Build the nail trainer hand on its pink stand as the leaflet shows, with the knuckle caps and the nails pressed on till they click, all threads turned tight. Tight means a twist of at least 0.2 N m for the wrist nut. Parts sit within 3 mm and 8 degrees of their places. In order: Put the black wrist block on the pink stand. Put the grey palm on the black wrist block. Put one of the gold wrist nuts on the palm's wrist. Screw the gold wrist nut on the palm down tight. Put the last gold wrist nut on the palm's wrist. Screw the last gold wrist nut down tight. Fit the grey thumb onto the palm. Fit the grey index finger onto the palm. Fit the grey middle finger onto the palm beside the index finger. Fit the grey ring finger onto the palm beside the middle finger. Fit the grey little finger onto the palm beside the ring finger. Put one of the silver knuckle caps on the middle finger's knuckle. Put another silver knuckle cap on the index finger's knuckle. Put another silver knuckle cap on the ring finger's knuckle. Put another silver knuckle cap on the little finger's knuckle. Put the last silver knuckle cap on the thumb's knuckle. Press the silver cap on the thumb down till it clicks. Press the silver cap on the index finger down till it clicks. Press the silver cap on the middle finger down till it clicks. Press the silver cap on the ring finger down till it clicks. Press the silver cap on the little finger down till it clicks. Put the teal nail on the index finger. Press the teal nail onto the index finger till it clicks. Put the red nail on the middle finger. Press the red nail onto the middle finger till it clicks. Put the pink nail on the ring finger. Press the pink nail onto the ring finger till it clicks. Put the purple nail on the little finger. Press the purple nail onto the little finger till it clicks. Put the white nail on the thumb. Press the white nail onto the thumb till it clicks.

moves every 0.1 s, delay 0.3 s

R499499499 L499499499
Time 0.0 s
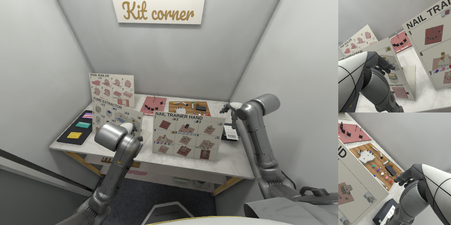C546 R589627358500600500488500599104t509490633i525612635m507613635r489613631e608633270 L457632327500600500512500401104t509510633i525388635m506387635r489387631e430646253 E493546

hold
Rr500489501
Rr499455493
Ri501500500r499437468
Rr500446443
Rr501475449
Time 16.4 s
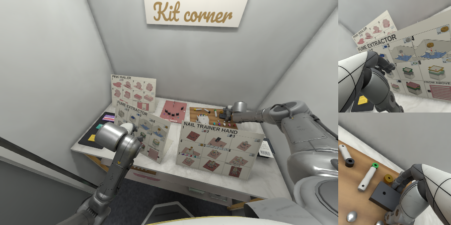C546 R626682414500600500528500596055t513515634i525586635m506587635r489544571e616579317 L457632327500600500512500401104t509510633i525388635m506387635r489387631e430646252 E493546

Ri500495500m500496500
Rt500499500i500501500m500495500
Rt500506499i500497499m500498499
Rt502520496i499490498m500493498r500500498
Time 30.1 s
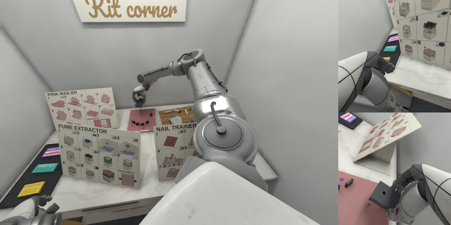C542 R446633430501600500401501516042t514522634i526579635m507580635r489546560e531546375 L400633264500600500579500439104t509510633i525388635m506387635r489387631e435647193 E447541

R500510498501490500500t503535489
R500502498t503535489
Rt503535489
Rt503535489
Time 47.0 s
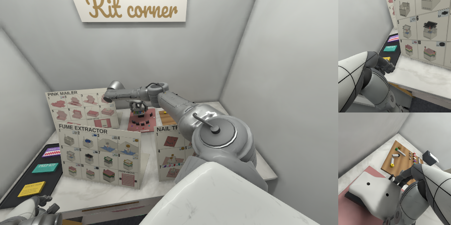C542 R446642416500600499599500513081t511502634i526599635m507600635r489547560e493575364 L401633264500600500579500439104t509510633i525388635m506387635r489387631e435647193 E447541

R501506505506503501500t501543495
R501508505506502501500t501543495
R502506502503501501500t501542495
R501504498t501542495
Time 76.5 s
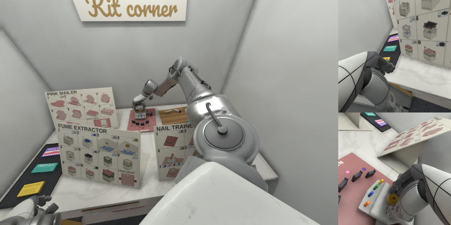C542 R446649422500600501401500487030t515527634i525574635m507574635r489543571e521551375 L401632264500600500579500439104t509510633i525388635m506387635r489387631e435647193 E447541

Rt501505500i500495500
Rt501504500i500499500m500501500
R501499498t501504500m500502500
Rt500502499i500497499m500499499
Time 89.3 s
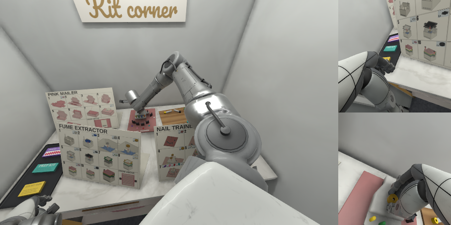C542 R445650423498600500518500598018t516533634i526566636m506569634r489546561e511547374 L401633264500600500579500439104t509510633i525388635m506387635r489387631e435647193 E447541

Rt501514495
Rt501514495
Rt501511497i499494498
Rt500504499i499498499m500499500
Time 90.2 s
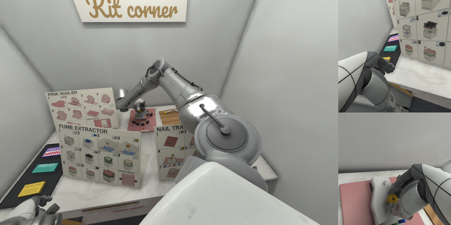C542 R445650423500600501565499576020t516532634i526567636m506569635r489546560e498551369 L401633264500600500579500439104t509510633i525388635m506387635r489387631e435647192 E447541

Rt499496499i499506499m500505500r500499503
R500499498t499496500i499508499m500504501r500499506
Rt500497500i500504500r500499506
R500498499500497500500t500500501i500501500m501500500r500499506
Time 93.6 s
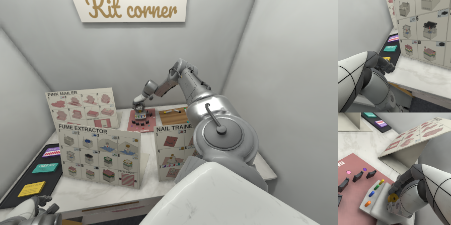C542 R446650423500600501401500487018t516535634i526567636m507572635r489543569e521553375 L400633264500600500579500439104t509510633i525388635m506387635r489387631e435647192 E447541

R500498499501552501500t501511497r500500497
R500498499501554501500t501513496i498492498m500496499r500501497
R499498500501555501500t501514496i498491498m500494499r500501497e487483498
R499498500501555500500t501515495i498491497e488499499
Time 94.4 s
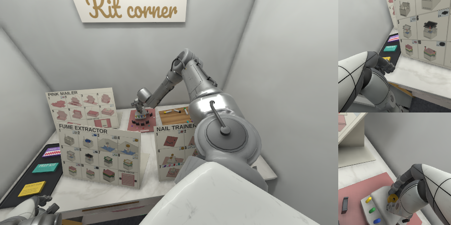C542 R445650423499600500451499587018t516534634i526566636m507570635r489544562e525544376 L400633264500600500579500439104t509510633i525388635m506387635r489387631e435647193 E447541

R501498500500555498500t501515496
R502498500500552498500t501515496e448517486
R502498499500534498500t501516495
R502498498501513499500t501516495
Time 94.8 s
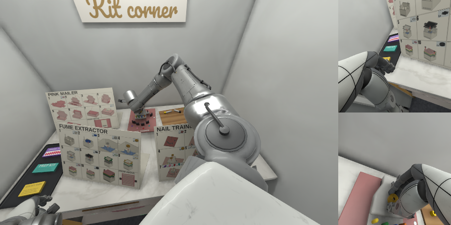C542 R445650423498600500529500596018t516534634i526566635m507571635r489546561e512549374 L401633264500600500579500439104t509510633i525388635m506387635r489387631e436647193 E447541

R503498498501502499500t501516495
Rt501516495
Rt501513496i499494498m499497499
Rt500505499i499498500m500499500
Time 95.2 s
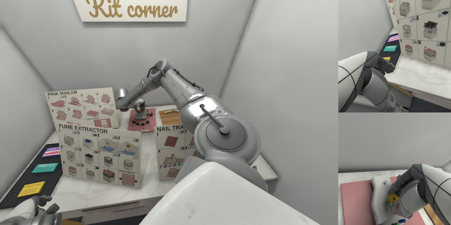C542 R445650423499600501564500576018t516534634i526566635m507570634r489547560e500552370 L401633264500600500579500439104t509510633i525388635m506387635r489387631e436647193 E447541

Rt500499500i499500500m501500500
Ri499500500m501501500
Rt500499500i500500499
Ri500500499m500502500
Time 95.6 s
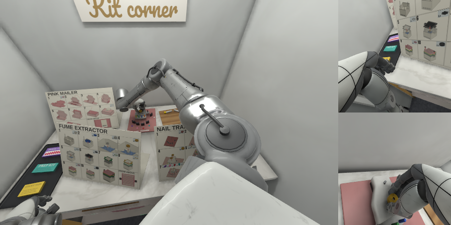C542 R445650423500600501565500576019t516534635i526568636m507571635r489547560e499552370 L401633264500600500579500439104t509510633i525388635m506387635r489387631e436647193 E447541

Rt500499499i500502499m500503500
Rt499495499i500506500m499505500r500499503
Ri499506500r500498506
Ri500504500r500497507
R500499499500497500500t500499500i499500500m500500501r500498507
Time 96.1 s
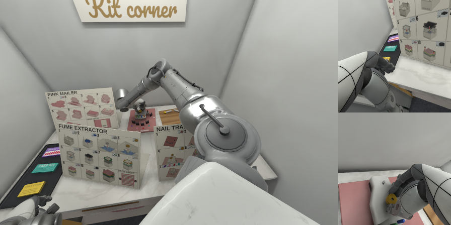C542 R445650423500600501564499577024t515531635i526570635m508573635r489547560e499552370 L401633264500600500579500439104t509510633i525388635m506387635r489387631e435647193 E447541

R500499499500480500500t500501500i500499500m500498500r500499505
R501499499500460500500m500498500
R502498498500448500500e543485511
R502498497500445500500r500500501
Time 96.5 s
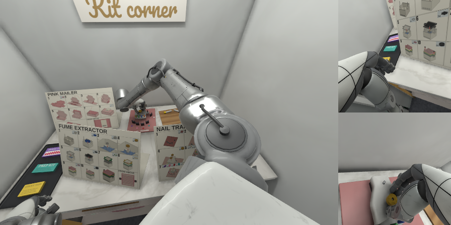C542 R445650423500600501563499578033t515526634i526575635m507576635r489544568e499552370 L401633264500600500579500439104t509510633i525388635m506387635r489387631e435647193 E447541

R501498497500445501500e542492507
R501499498499444501500
R501499498499444501500
R502499498500445501500
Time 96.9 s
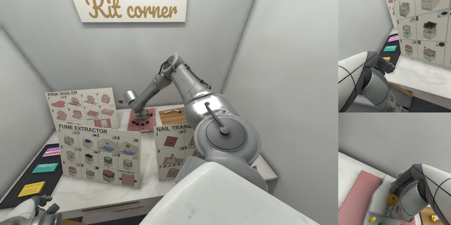C542 R445650423501600501502499600031t515527634i526574635m507575635r489544571e514547374 L401633264500600500579500439104t509510633i525388635m506387635r489387631e435647193 E447541

R502498499500445501500
R501498499499445501500e485499499
R499497499499444501500e479513499
R501497499499447500500e479531500
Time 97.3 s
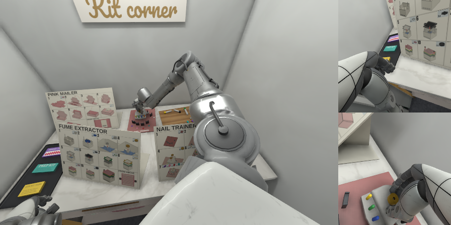C542 R445650422501600501429500571031t515527634i526574635m507575635r489544571e527546376 L400633264500600500579500439104t509510633i525388635m506387635r489387631e435647193 E447541

R504499499499465500500
R504500498499486500500
hold
Rt500501500i500499500
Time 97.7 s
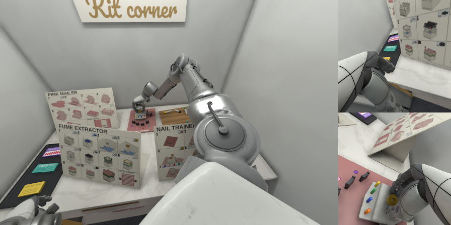C542 R445650423500600502400500500031t515527634i526574635m507575635r489544571e522550375 L400633264500600500579500439104t509510633i525388635m506387635r489387631e435647193 E447541

Rt501504500i500496500m500496500
Ri500496500
Rt501504500i500496500m500496500
Rt501503500i500496500m500501500
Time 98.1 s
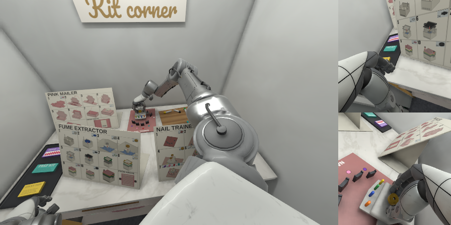C542 R445650423500600501401500487031t515527634i526574635m507575635r489544571e520553375 L400633264500600500579500439104t509510633i525388635m506387635r489387631e435647192 E447541

Rt500503500i500496500m500501500
Rt500503500i500498500
Rt501503500i500501500
Rt500501500i499498500m500499500
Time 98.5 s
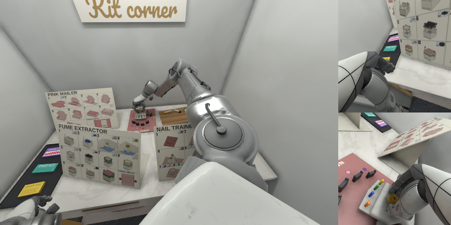C542 R445650423500600501401500488022t516532634i526569635m507572635r489544571e520553375 L400633264500600500579500439104t509510633i525388635m506387635r489387631e435647192 E447541

Rt500505499i499495499m500497499r500500498
R500498498500502500500t500505499r500500497
R500499499500520500500t500506498i499494498m500496499r500500497e513496502
R500499499500541500500t500507498m500496499r500500497
R500498498500552501500t500509497i499494498r500500497
R500498498501554501500t501510497i499493498m500496499r500500497
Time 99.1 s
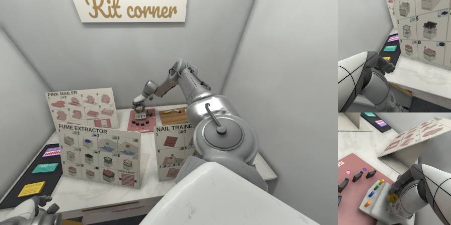C542 R445650422500600501401500488020t516534634i526568636m507572635r489544570e520553375 L400633264500600500579500439104t509510633i525388635m506387635r489387631e435647192 E447541

R499498499501555501500t501511497m500495498r500500497e491485498
R500498500501555500500t501513496i499492498m500494498r500501497e488499499
R501498499500554499500t501514496r500501497
R501498499500554499500t501515496m499496499r500501497
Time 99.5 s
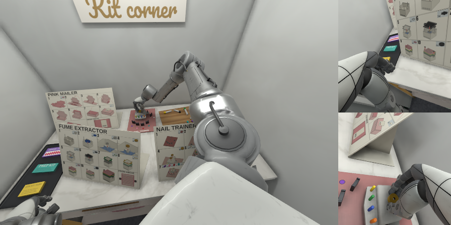C542 R445650422499600500415499553019t516534634i526567635m507571635r489544566e526545375 L400633264500600500579500439104t509510633i525388635m506387635r489387631e435647193 E447541

R501498499501555499500t501514496r500501498
R501498499501555499500t501514496e452510491
R501498500500555499500t501514496m500497499r500502499 Le499500501
R501498500500552498500t501514496i497492497
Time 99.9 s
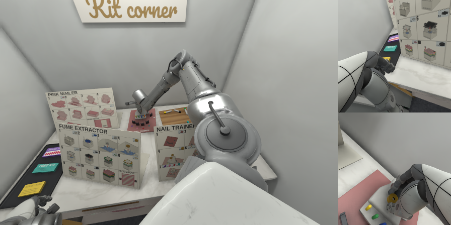C542 R445650423498600500478500598018t516534634i527567636m507569635r489545562e519545375 L401633264500600500579500439104t509510633i525388635m506387635r489387631e435647193 E447541

R501498499500535498500t501514496
R502499498t501514496i498493498
Rt501514496
Rt501514496
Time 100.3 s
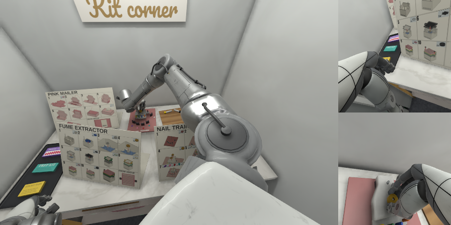C542 R445650423499600500554500584017t516534634i527566635m506569634r489547560e502549371 L401633264500600500579500439104t509510633i525388635m506387635r489387631e436647193 E447541

R502498499500500500500t501512497i498493498m500498500
Rt500504499i499497499m500499500
Rt500499500i500501500m500500499
Rm500501500
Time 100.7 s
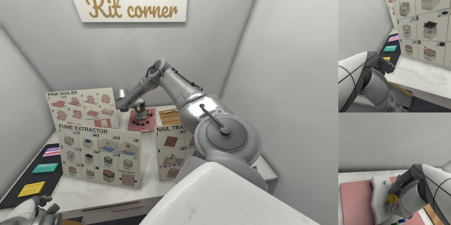C542 R445650423500600501564500577018t516534634i526567636m506569634r489547560e498551370 L401633264500600500579500439104t509510633i525388635m506387635r489387631e436647192 E447541

Ri500501500
Rt500500499i500501500m500502501
Rt500499500i500502500m500503500
Rt499496500i499506500m500505500r500499503
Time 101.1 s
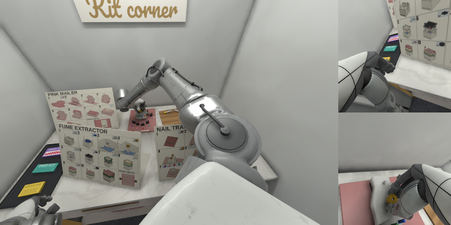C542 R445650423500600501565500576021t515531635i527569636m506569634r489547560e498551370 L401633264500600500579500439104t509510633i525388635m506387635r489387631e436647193 E447541

R500499498t499496500r500499505
Ri499503500r500499506
R500498498500497500500t500499500m501500501r500499506
R500498499501480500500r500499505
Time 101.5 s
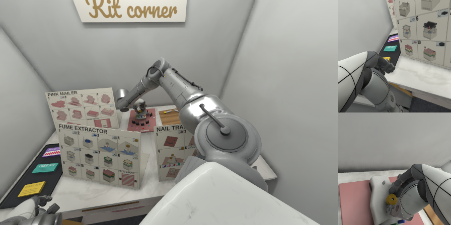C542 R445650423500600500564500577028t515529634i526573636m506573635r489546562e498551370 L401633264500600500579500439104t509510633i525388635m506387635r489387631e435647193 E447541

R500498499501460500500r500498504
R502499498500448500500e541486511
R502499498500445500500
R502499498500444500500r500500501
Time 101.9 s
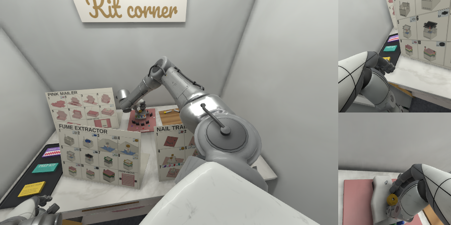C542 R445650423500600501548499587031t515527634i526574636m507574636r489545569e501550371 L401633264500600500579500439104t509510633i525388635m506387635r489387631e436647193 E447541

R501499497499444500500e540496505
R501499498499445501500
R502499498499445501500
R503499499499445501500
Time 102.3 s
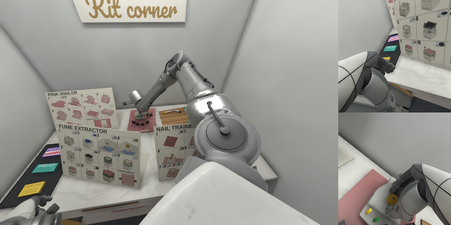C542 R445650423501600501472499596031t515527634i525574636m507574636r489544571e518545375 L401633264500600500579500439104t509510633i525388635m506387635r489387631e435647193 E447541

R502498499499445501500
R500498499500444501500e481516500
R500498499499447501500e482533500 Le499499500
R504500498499465500500
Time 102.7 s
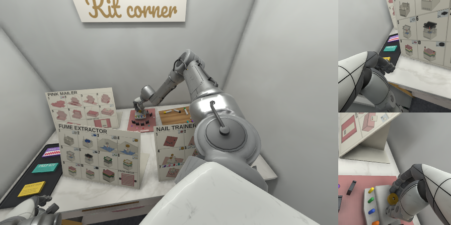C542 R445650423501600501412500547031t515527634i525574636m507574636r489544571e526544375 L400633264500600500579500439104t509510633i525388635m506387635r489387631e435647193 E447541

hold
R501498498499497500500
R501498498t500502500i500497500m500497500
Rt501506500i500493500m500494500
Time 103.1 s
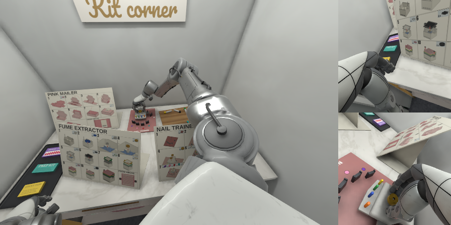C542 R446650422500600502401500488031t515527634i525574636m507574636r489544571e521552375 L401633264500600500579500439104t509510633i525388635m506387635r489387631e435647192 E447541

Rm500494500
Rt501505500i500493499m500499499
Rt501505500i500498499
Rt500500499i500498500m500497499
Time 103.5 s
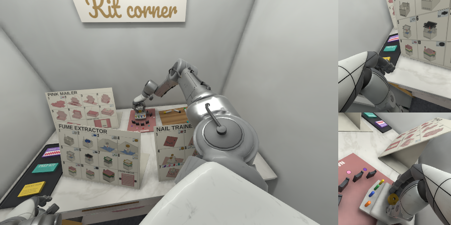C542 R445650423500600501401500487024t515530634i526570636m507572636r489544571e520553375 L400633264500600500579500439104t509510633i525388635m506387635r489387631e435647193 E447541

Rt500504499i499496499m499493499r500500499
Rt501509497i499492498m499490497r500500497
R501499499500503500500t501514496i499491497m499490496
R501499499500520500500t501514496r500500497e514496502
R501499499500541500500t501513496m500492497r500500497
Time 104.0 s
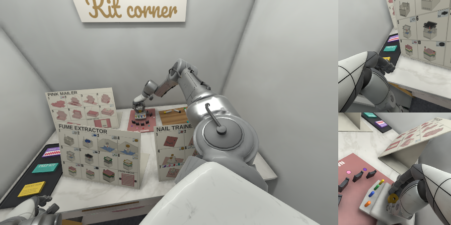C542 R445650423500600501401500487020t516533634i526568636m507571636r489544571e520553375 L401633264500600500579500439104t509510633i525388635m506387635r489387631e435647193 E447541

R500498498501553501500t501513496i498493498r500500497
R500498498501555501500t501513497r500500497
R499498499500555501500t501512497r500501497e487483498
R500498499500555500500t500512496r500501497e485497499
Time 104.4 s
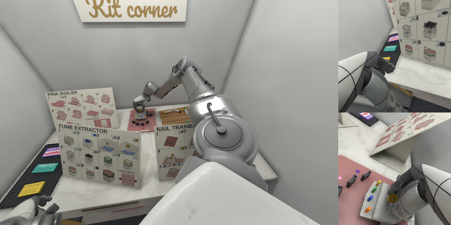C542 R445650423500600500401500515017t516534634i527566635m506569635r489544567e526550376 L401633264500600500579500439104t509510633i525388635m506387635r489387631e435647193 E447541

R501498499500556499500t501514496r500501497
R502499498500556499500t501515496m500494498r500501497
R501498499501555499500t501514496
R501498499501555498500t501514496r500501499e451511491
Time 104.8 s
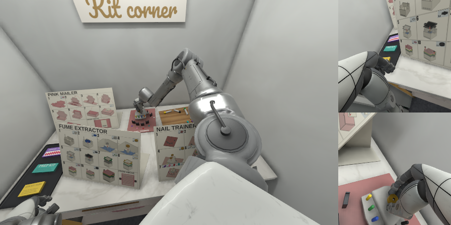C542 R445650423498600500442499581018t516533634i526566635m507568635r489545563e524544375 L400633264500600500579500439104t509510633i525388635m506387635r489387631e435647193 E447541

R501498499501555498500t501514496
R502498499500553499500t501514496e450518486
R502499498500536499500t500514496
Rt500514496
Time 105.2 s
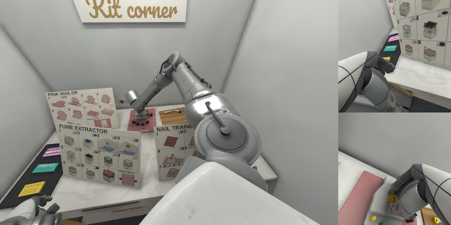C542 R445650423498600500518500598017t516534634i526566636m507569635r489546561e510547373 L401633264500600500579500439104t509510633i525388635m506387635r489387631e435647193 E447541

Rt500514496
Rt500514496
R502498498500500499500t500512496i499495498m500496498
Rt500504499i499498499m500498499
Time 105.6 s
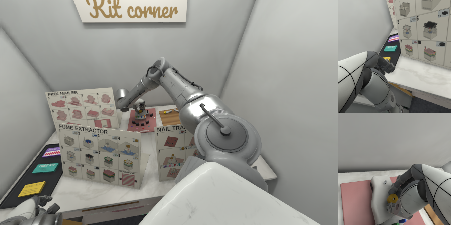C542 R445650423499600500564500577018t516533634i526566636m507568635r489546561e499551370 L401634264500600500579500439104t509510633i525388635m506387635r489387631e436647192 E447541

Rt500499500i499500500m500501500
Ri500501500
Rt500499500m500501500
Ri500501500m500501500
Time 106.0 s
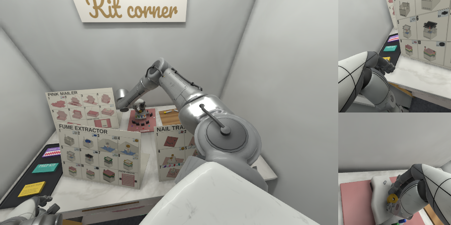C542 R445650423500600500564500577018t516533634i526567635m507569635r489546561e498551369 L401633264500600500579500439104t509510633i525388635m506387635r489387631e436647192 E447541

Rt500498500i500502500m500503500
Rt499495500i499507500m500505500r500499503
Rm500504500r500499506
Rt500498500i499504500r500497507
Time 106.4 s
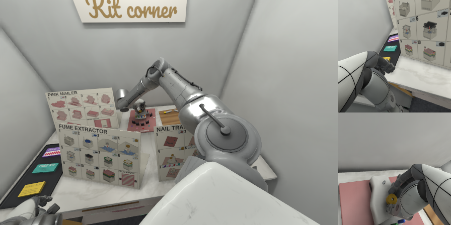C542 R445650423500600500564500577022t515531634i527569636m507570635r489546561e497551370 L401633264500600500579500439104t509510633i525388635m506387635r489387631e435647192 E447541

R500499498501498500500r500499506
R500498499501480500500i500499500r500499505
R501498499500459500500
R502498498500448500500e541484511
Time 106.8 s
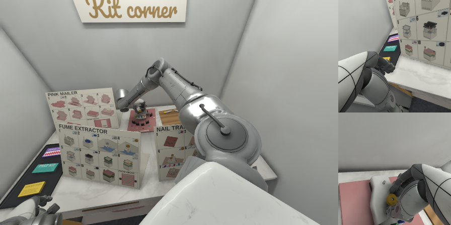C542 R445650423500600500564500577032t515526634i526575636m507574636r489544566e497551370 L401633264500600500579500439104t509510633i525388635m506387635r489387631e435647192 E447541

R502499497500445500500
R501499497499445500500
R501499498499444501500e539498506
R501498498499444501500
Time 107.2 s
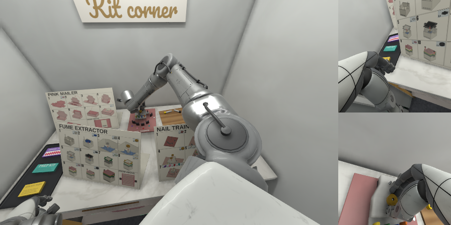C542 R445650423501600501521499598031t515527634i526574636m507575636r489543571e508546373 L401633264500600500579500439104t509510633i525388635m506387635r489387631e435647193 E447541

R502498498500445501500
R502498498500445501500
R502499499499445501500
R500498499499445501500e484518500
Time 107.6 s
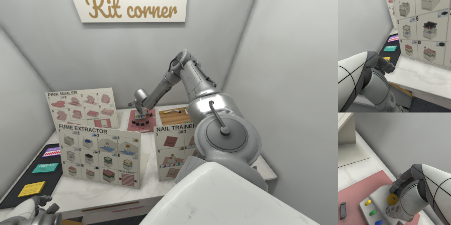C542 R445650423501600501445500583031t515527634i526574636m507575636r489543571e523544375 L400633264500600500579500439104t509510633i525388635m506387635r489387631e435647192 E447541

R500498499499447501500e481535500
R504500498499465500500
R503500498499486500500
R502498498499497500500
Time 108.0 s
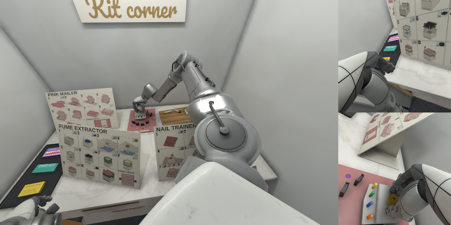C542 R444650423500600502402500519031t515527634i526574636m507575636r489543571e523547375 L400633264500600500579500439104t509510633i525388635m506387635r489387631e435647193 E447541

R501498498t500502500i500497500m500498500
Rt501505500i500494500m500495500
Rt501505500i500494500m500495500
Rt501505500i500494500m500499500
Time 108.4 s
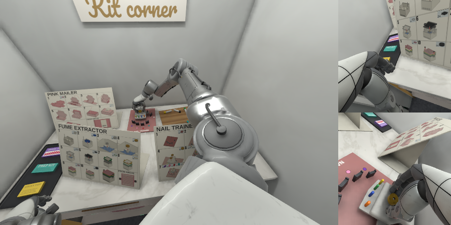C542 R445650422500600501401500487031t515527634i526574636m507575636r489543571e521553375 L400633264500600500579500439104t509510633i525388635m506387635r489387631e435647193 E447541

R501499498t501504500
Rt501504500i500499499
Rt500502499i499496499m500497499
Rt500507498i499493498m500494498r500500498
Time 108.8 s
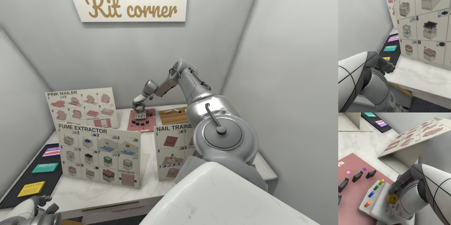C542 R445650423500600501401500487022t516532634i526569636m507571636r489543571e521553375 L401633264500600500579500439104t509510633i525388635m506387635r489387631e435647193 E447541

Rt501511496i498490497m500491497r500500497
Rt501513496r500500497
R501498499500502500500t501511497i499493498m500493498r500500497
R501499499500520500500t501512497i499493498r500500497e513496502
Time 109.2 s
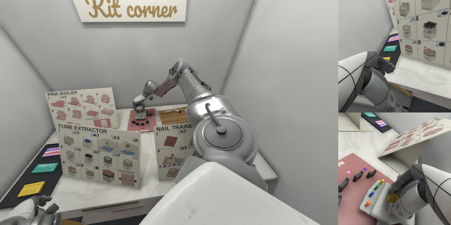C542 R445650422500600501401500487019t516534634i526568636m507572636r489543571e521553375 L401633264500600500579500439104t509510633i525388635m506387635r489387631e435647193 E447541

R500499499500541500500t501512496m500493497r500500497
R500498498501552501500t501513496r500500497
R500498499501555501500t501513496r500501497
R499498499501555501500t501512497r500501497e486482498
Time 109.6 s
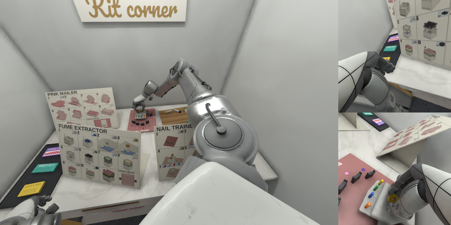C542 R445650422500600500400500498018t516534634i526566635m507570635r489543566e523552375 L401633264500600500579500439104t509510633i525388635m506387635r489387631e435647193 E447541

R500498500501555500500t501512497e483497499
R501498499500555499500t501513496r500501498e484509499
R502499498500555499500t501515495m499495498
R502499499500555499500t501514496r500501499
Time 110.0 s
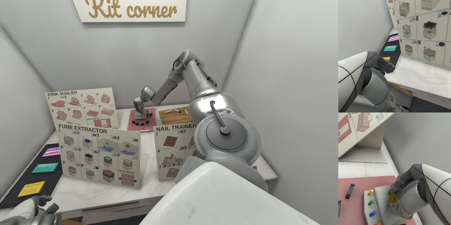C542 R445650423499600500427499569018t516534634i526566635m507570635r489544563e525543375 L400633264500600500579500439104t509510633i525388635m506387635r489387631e435647193 E447541

R501498499500555498500t501513496i498493498r499502499e453511492
R501498499500555498500t501513496m500495499
R502498499501553498500t501514496e449518486
R502498498501535499500t501514496m500496499
